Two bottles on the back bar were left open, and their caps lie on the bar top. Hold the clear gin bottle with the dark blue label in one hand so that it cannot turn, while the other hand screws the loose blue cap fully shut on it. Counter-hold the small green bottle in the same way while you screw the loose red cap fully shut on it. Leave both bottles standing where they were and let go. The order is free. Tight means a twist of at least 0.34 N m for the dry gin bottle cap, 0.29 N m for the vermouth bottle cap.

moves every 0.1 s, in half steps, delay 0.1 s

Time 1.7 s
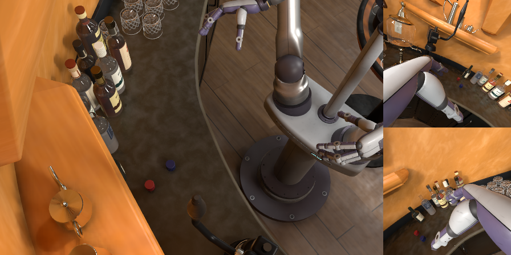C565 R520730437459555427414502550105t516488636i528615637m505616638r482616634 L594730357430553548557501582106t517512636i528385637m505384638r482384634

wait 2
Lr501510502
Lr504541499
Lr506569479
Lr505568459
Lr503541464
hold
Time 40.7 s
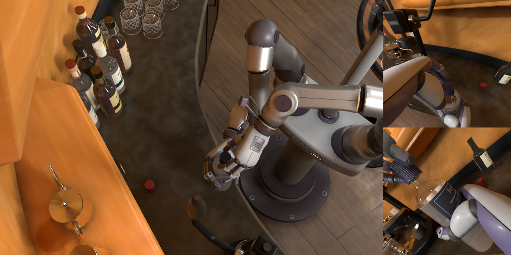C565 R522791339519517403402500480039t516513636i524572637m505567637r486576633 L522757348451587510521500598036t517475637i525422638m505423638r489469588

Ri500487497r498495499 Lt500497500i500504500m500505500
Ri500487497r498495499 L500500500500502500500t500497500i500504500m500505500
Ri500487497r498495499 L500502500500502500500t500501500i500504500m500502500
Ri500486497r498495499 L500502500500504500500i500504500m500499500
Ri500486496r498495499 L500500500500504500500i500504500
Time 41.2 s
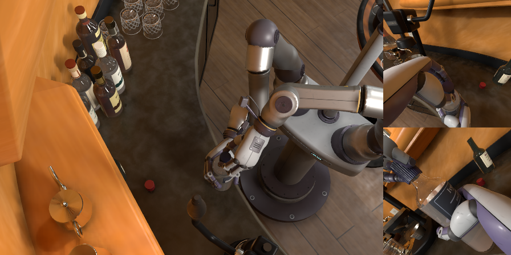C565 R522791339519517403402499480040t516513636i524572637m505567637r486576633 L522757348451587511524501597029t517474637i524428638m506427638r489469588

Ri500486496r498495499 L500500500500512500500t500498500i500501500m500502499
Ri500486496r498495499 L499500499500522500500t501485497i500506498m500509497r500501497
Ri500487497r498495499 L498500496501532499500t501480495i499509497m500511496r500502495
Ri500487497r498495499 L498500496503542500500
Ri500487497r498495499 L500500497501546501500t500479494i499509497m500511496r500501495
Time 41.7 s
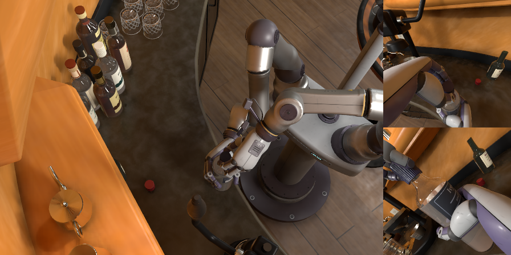C565 R522791339519517403402499480039t516513636i524572637m505567637r486576633 L522757348455587521542500591025t518471636i524430637m505429638r489471584

Ri500486497r498495499 L500500497500548500500t501476493i499511497m500513495r500501495
Ri500486497r498495499 L497500497500548500500t501473491i499513496m500515494r500501495
Ri500486496r498495499 L497500497500548500500t501470489i499514495m500516493r500501495
Ri500486496r498495499 L497500497503542500500t502468488i499515495m500517493r500501495
Ri500486496m500492496r498495499 L499500499503534500500t501468488i499515494m500517492r500501495
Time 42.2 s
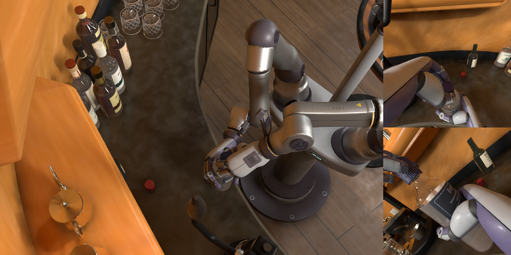C565 R522791339519517403402499481039t516513636i524572637m505567637r486576633 L522757348468587538577500564024t519471636i524431637m505429637r489472577

Ri500487497r498495499 L500500500500522500500r500500495
Ri500487497r498495499 Lm500516493
Ri500487497r498495499
Ri500487497r498495499 L500498500
Ri500487497r498495499 Lt498467487r500500499
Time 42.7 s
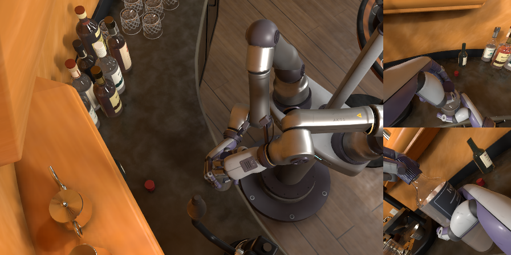C565 R522791339519517403402499481039t516513636i524572637m505567636r486576633 L522757348473587542584500554024t520471637i524431637m505430637r489472571

Ri500487497r498495499
Ri500486497r498495499 L500498500501508501500
Ri500486497r498495499 L500498500501518501500
Rt503528496i500486496r498495499 L499498499501526499500t497467487
Ri500486496r498495499 L499498499501532499500
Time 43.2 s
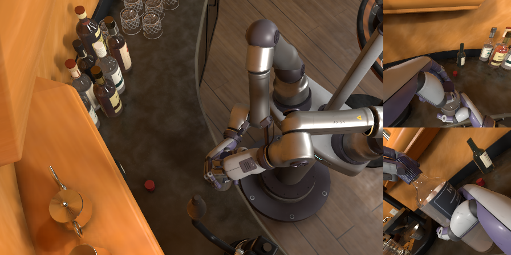C565 R522791339519517403402499481040t516513636i524572637m505567636r486576633 L522757348476587544589501546024t520471637i524431637m506430637r489472570

Ri500486496r498495499 L497500500501536499500
Ri500487497r498495499 L499498499501536499500
Ri500488498r498495499 L500498500501532501500t495467487i499515495m500514494
Ri500489498r498495499 L500498500501528501500
Rt502526497i500488497r498495499 L500498500501518499500
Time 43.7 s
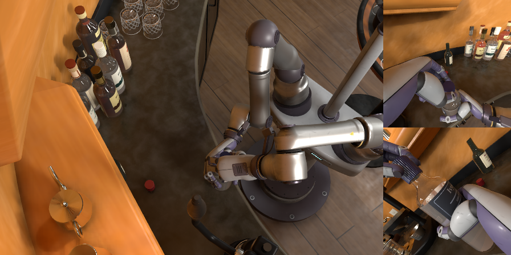C565 R522791339518517403402499481037t516515635i524571637m505566636r486575633 L521757348491587549599501516023t522471637i524431637m506431636r489472570

Ri500487497r498495499 L501498499501508499500
Ri500487497m500493497r498495499 Lt493467487
Ri500488497r498495499
Ri500487497r498495499 Lt497472490i499512496m500512495
Ri500487497r498495499 L503498500501500499500t496486496i500505498m500506498
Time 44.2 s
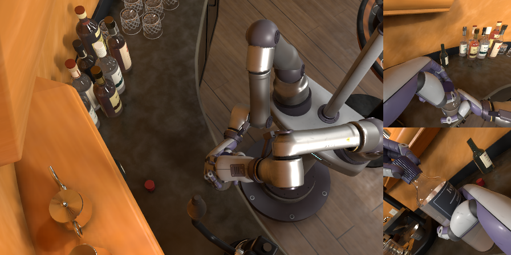C565 R522791338518518403402499481037t516515635i524571637m505566636r486575633 L521757348493587549599501514023t521471637i524432637m505431636r489472570

Ri500488497r498495499 L503498500501496499500t500501500i500499500m500499500
Ri500488497r498495499 L501498499501494499500i500499500
Ri500488497r498495499 L501500499500494500500t500502500i500499500m500499500
Ri500488497r498495499 L503500500500482500500t500502500i500499500m500499500
Ri500488497r498495499 L504500501501462499500t500503500i500497500m500497500
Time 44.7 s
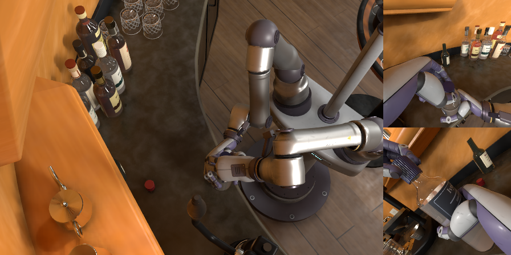C565 R522791339519517403402499481037t516515635i524571637m505566636r486575633 L522757348489587549598500522029t522473637i524428637m506427637r489472570

Ri500488497r498495499 L504502501499446499500t497505500i501492500m500492500r500499508
Ri500488497r498495499 L504502501499438499500t496504500i501491500m500491500r500499511
Ri500488497r498495499 L504500504497434500500t496502500i500495501m500495501r500499512
Ri500488497r498495499 L503500505497434500500r500498510
Ri500488497r498495499 L503500508499438501500r500498507
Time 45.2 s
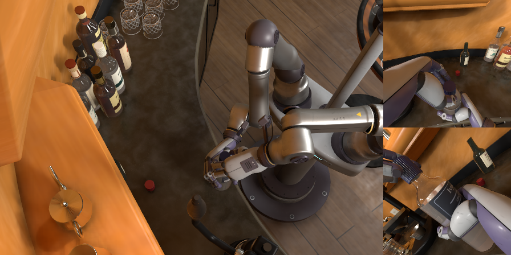C565 R522791339519517403402500480037t516515635i524571637m505566636r486575633 L522757348468587538575499566042t518478637i525419638m506419638r489471582

Ri500488497r498495499 L502500507499440501500
Ri500488497r498495499 L502498507499444501500t499500500
Ri500488498m500493498r498495499 L500500503499462501500
Ri500488498r498495499
Ri500488497r498495499 Lr500500501
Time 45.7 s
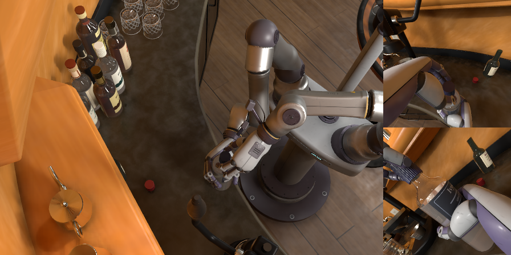C565 R522791339519517403402500480037t516515635i524571637m506566636r486575633 L522757348454586519538500593042t517478637i525420638m506419638r489470588

Ri500486496m500494497r498495499
Ri500486496r498495499 Lt500499500i500502500m500501500
Ri500488497r498495498 Lt500495500i499507500m500505500
Ri500488497r498495498 L499500501m500505500
Ri500488497r498495499 L499500501500502500500t500495500i499507500m500505500
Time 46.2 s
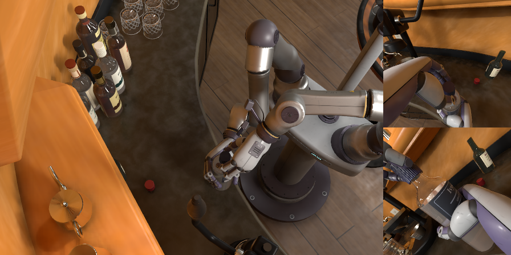C565 R522791339519517403402500480036t516515635i524570637m506566636r486575633 L522757348454587519538500593035t517475637i525424638m505422638r489470588

Ri500488497r498496499 Lt500501500i499507500m500505500
Ri500488497r498496499 L500500500500502500500t500501500i499507500m500505500
Ri500488497r498495499 Li500502499m500505500
Ri500488497r498495499 L500500500500504500500m500505500
Ri500488497r498496499 Lt501491498i499508498m500504498r500500499
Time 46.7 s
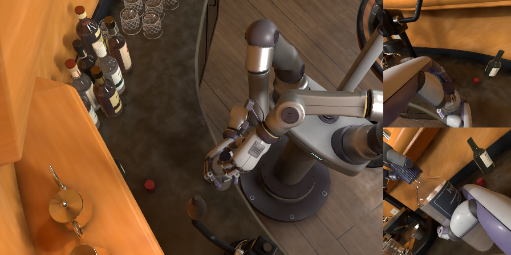C565 R522791339519517403402500480036t516515635i524570637m506566636r486575633 L522757348454587520539500592029t516475637i524430638m506429638r489470588

Ri500488497r498495499 L500500500500510500500t502478494i499515496m500510495r500501496
Ri500488497r498495499 L500500500500518500500t503466489i498520493m500516492r500502495
Ri500489497r498495499 L500500500500526500500t503465488i498521492m500516492r500501495
Ri500489497r498495499 L500500500500534500500i498521492m500516493r500501495
Ri500489497r498495499 L499500499500538500500r500501495
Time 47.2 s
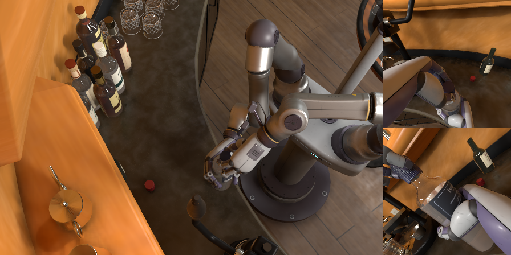C565 R522791339519517403402499481036t516515635i524570636m505566636r486575633 L522757349458587527554500584024t519472637i524432638m506431637r489471583

Ri500489498r498495499 L499500499501540501500t499466487r500501495
Ri500489498r498495499 L500500500503538500500t497466487m500513494r500501495
Ri500489498r498495499 L500498500501532499500t495465487m500512495r500501495
Ri500488497r498495499 L500498503500522500500t493465487r500501495
Ri500488497r498495499
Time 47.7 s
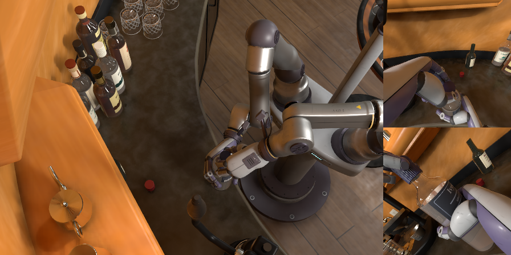C565 R522791339518517403402499482036t516515635i524571637m505566636r486575633 L521757348468587538577500564022t524472637i524433638m505433636r489473575

Ri500488497r498495499 Lt491465486m500511496r500499497
Ri500488497r498495499
Ri500489497r498495499 Lt493467488m500510497r500499498
Ri500489498r498495499 L502498504503502500500t495484496i499509497m500505498r500501500
Ri500489498r498495499 L502498504503498500500t500501500i500499500m500500499r500501501
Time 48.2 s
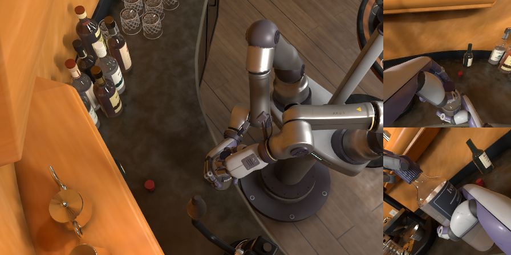C565 R522791339518517403402499482036t516516635i524570636m506566636r486575633 L521757348468587538578501563023t524472637i524433638m505433636r489472571

Ri500489498r498495499 L502498504501494499500m500499500
Ri500487497m500494498r498495499 L502498504501494499500t500501500i500499500m500498500
Ri500487497r498495499 L500498503500494500500t499502500i500499500m500498500
Ri500487497r498495499 L501500501500494500500t500503500i500498500m500498500
Ri500487497r498495499 L500492503t497507500i501489499m500490501r500499507
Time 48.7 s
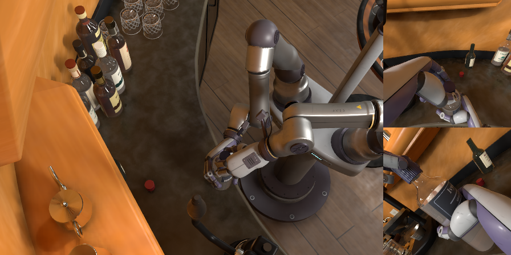C565 R522791339519517403402500481036t516516635i524571637m506566636r486575633 L522757348466587536574500568029t524475637i524429639m506429636r489473572

Ri500487497r498495499 L501478501t495510499i502484498m500482501r500499510
Ri500487497r498495499 L503460497t494508500i501484499m500481501r500497512
Ri500487497r498495499 L508444491t495505500i501492500m500492501r500497509
R496492502i500487497r498495499 L520442480t497501500i500498501r500498506
R489482506i500487497r498495499 L536454465m500502500
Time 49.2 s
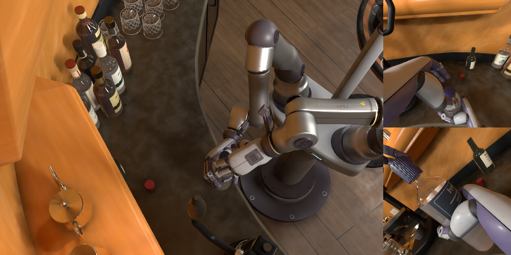C565 R522791339519517403402500480036t516515635i524571637m505566637r486575633 L523747347466587536573500568058t518485637i526411638m506411638r489470586

R473474519500508500500i500487497r498495499 L537468461i500501500
R455474532501520501500i500487497r498495499 L529480470r500500501
R441482542503530500500i500487497r498495499 L517490483
R439490542503536500500t505526497i500487497r498495499
R436496542504538501500i500487497r498495499 L501500499
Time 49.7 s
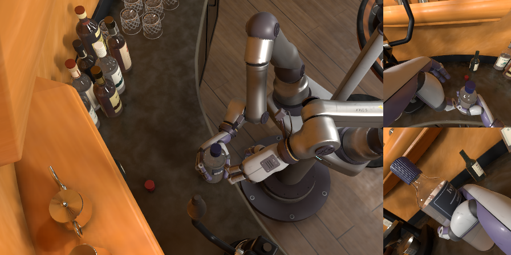C565 R510787346503517401400500497036t514516635i524571637m506566637r486575633 L530741340466587536573500568056t517485637i526412638m506412638r489470588

R436496542503538503500i500487497r498495499
R434496543501540501500i500487497r498495499
R437496543503538500500i500487497r498495499
R434496543503540500500i500487497r498495499
R437496540503540500500i500487497r498495499
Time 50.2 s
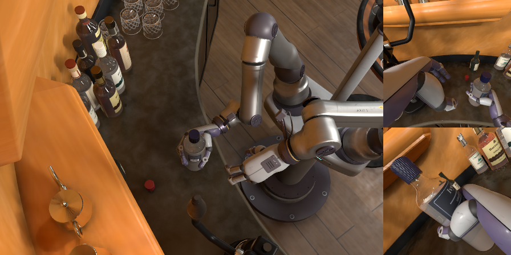C565 R491786358468517407405500532036t515516635i524571637m506566637r486575633 L530741340466587536573500568056t517485637i526412638m505412638r489470588

R437496540503538500500i500487497r498495499
R436494539503538500500i500487497r498495499
R433496539503540500500i500487497r498495499
R436496539503540500500i500488497r498495499
R433496539501538499500i500487497r498495499
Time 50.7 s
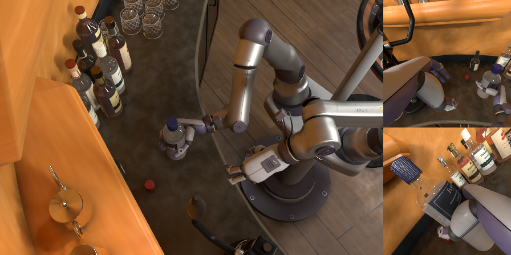C565 R472786370437517425423500564036t515516635i524571637m506566637r486575633 L530741340466587536573500568056t517485637i526412638m506412638r489470588

R428494538501538499500i500487497r498495499
R420496536503536500500t505526496i500488497r498495499
R414498530503532500500i500488497r498495498
R406498524501528499500i500487497r498495498
R402498514500520497500i500488497r498495499
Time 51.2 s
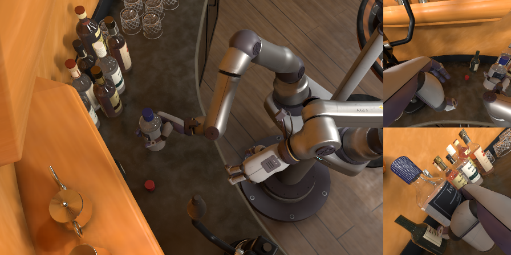C565 R449786381415517450449499586035t516516635i524571637m505566637r486574633 L530741340466587536573500568056t517485637i526412638m506412638r489470588

R402496504501512499500i500489498r498496499
R402496498i500489497r498496499
R406498494i500489497r498496499
R409498491i500487497r498496499
R424502491501496499500i500488497r498496499
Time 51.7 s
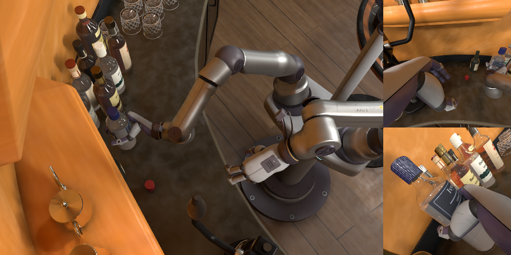C565 R422787382411517457456499590035t516516635i524570636m506566637r486575633 L530741340466587536573500568056t517485637i526412638m505412638r489470588

R446508495i500488497r498496499
R469514496t505525497i500488497r498496499
R481516497i500488497r498496499
R491508498i500488497r498496499
R497504497500500497500i500489498r498496499
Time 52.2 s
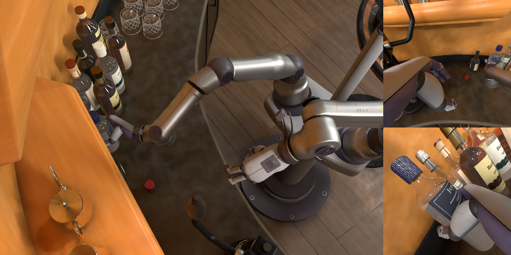C565 R410791381412516455455499589035t517516635i524571636m505566636r486574632 L530741340466587536573500568056t517485637i526412638m505412638r489470588

Ri500489498r498496499
Ri500489497r498496499
Rt504524497i500488497r499497499
R500506497499500499500t502512499i500494499m500497499r499498500
Rt500499500i500501500m500501500r500501500
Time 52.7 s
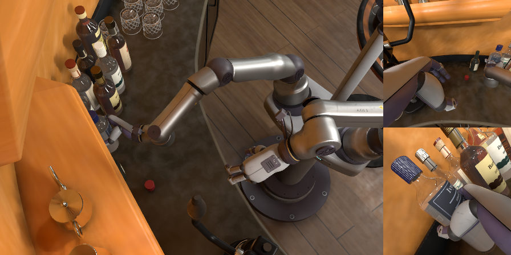C565 R410791381412517456455499589035t517516635i524571636m506566637r486574632 L531741340466587536573500568056t517485637i526412638m505412638r489470588

R501506496500502500500i500502500
R501506496t500499500i500502500m500502500r500502500
R503506497500502497500t500499500i500501500m500502500r500502500
R503506500t500498500i500502500m500503500r500503500
R506504500t500492501i501514501m500511500r499513500 L494506500501498501500
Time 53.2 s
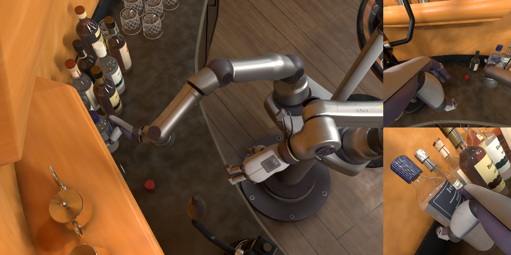C565 R410791381411517457456500590043t517513635i525575637m505569637r486577633 L531741340466587536573500568056t517485637i526412638m505412638r489470588

R507504501500500500500t500486501i502523501m500520501r499516501 L485516502500498503500
R510502504t500482501i503529499m500525501r498519501 L469530505497496506500
R513500506i502522499m500527500r498519501 L454546510496492510500
R517500508500506500500t500489499i501513500m500524500r498517500 L438560512496490513500
R523500510500512500500i501507501m500516500 L429570514495488514500
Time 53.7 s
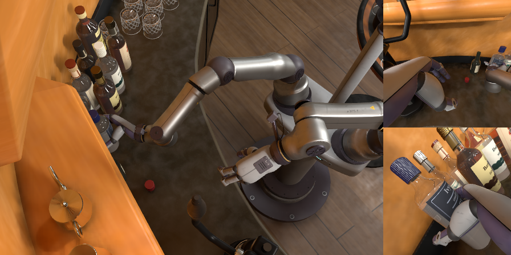C565 R413791382411517457457500590095t516492636i528608637m505601638r484603634 L522749341460585533570505571056t517485637i526412638m505412638r489470588

R536502514500516500500r499507500 L426572514495488514500
R550498516500520500500i500501500 L427572515497488516500
R563498513500514500500t500501501 L429570514497490516500
R570496512500500500500t500503501 L432568517495490514500
R574496510500486500500 L432568517496490513500
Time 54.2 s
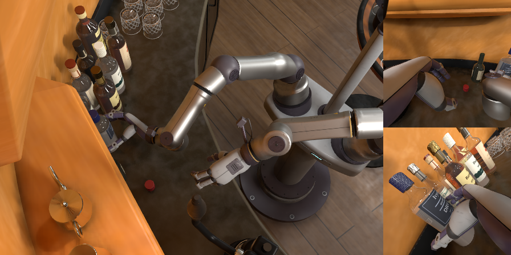C565 R426791386407517469468500595105t516488636i528612638m506612638r483613634 L502768345447581525561516578056t517485637i526412638m506412638r489470588

R572494513500474500500 L429570514497490516500
R568496517500468500500 L424574513498490517500
R561496525500466500500 L424576510497490516500
R552496525501464499500 L427576504498492511500
R551498527501464499500 L436572497499496507500
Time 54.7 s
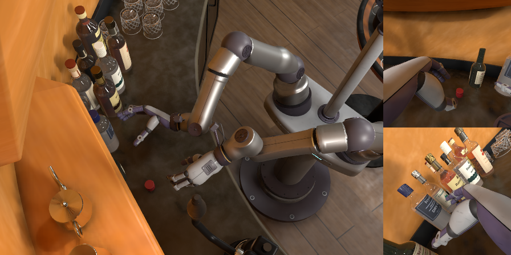C565 R445790390418517445444500583105t516491636i528612638m506612638r483613634 L482788348435575517551526582056t517485637i526412638m506412638r489470588

R548498524499466499500 L448562489500498506500
R539498519499472499500 L462544488
R528500514500480500500 L475530491
R516500506500488500500 L490512496
hold
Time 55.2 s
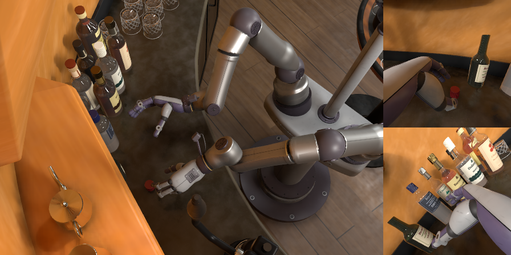C565 R456789394436517425424500565105t516491636i528612638m506613638r483613634 L471801346433573516549527583056t517485637i526412638m505412638r489470588

hold
hold
hold
L499500499
L491508498t500499500
L484516494t500491499i500505500m500504499r500500498
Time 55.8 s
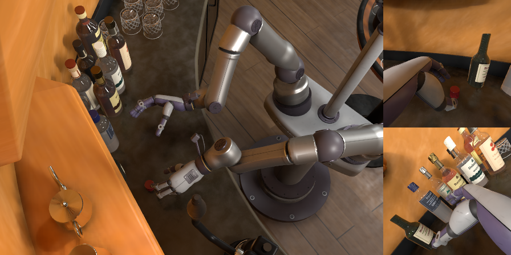C565 R456789394436517425424500565105t516491636i528612638m506613638r483613634 L470802346433572516549527583056t517485637i526412638m506412638r489470588

L474526490t500498500i500502500m500502500r500499500
L468532490t500494500i500503500m500503500
L469534496t501483497i499509499m500509498r500501497
L472528502t500498500i500502500m500501500r500500501
L476524503t499506501i500499500m500499501
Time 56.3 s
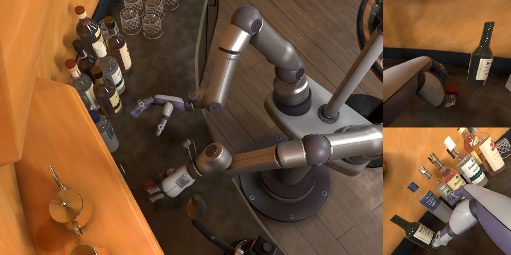C565 R456789394436517425424500565105t516491636i528612638m506613638r483613634 L462809344433573516549527583033t518470635i525420637m505420636r489470586

L482520505
L490510502
hold
hold
hold
L500500500500498500500t500494500i500504500m500505500
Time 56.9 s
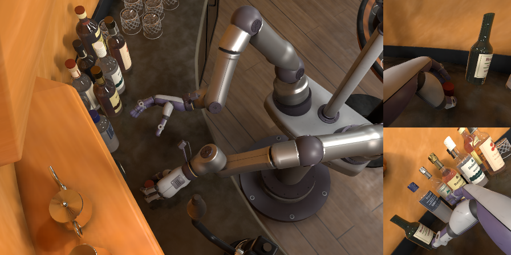C565 R456789394436517425424500565105t516491636i528612638m505613638r483613634 L460812345433572516549527583047t516480637i525417638m505416638r489469588

hold
L500500500500498500500t500493500i500504500m500505500
L500500500t500494500i500504500m500505500
L500500503500498500500t500495500i500504500m500505500
L500500500499496499500t500495500i500504500m500505500
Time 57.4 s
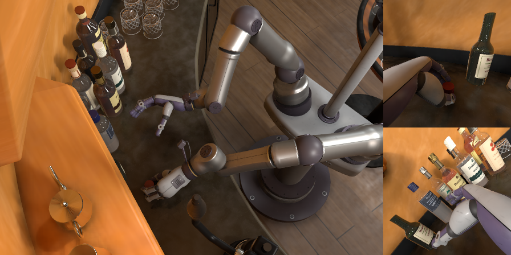C565 R456789394436517425424500565105t516491636i528612638m505613638r483613634 L460812345433572515548527584031t517471637i525423638m506424638r489469588

L500500500t500498500i500504500m500505500
L500500500500498500500t500493498i500502500m500503499r500500499
Lt501480494i499508498m500509496r500501496
L500500503500498500500t503467487i499514495m500514493r500502495
L503486503t503466486i499517494m500517492r500501495
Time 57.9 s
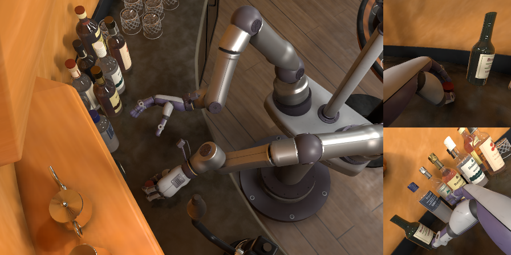C565 R456789394436517425424500565105t516491636i528612638m506613638r483613634 L460812345433573513546527585025t517468636i525426637m505426638r489471584

L509470502m500518492r500501495
L517448502r500501495
L527432503500498500500i499516496r500501495
L545424497500494500500r500501495
R499500499500502500500 L562424491500492500500r500501495
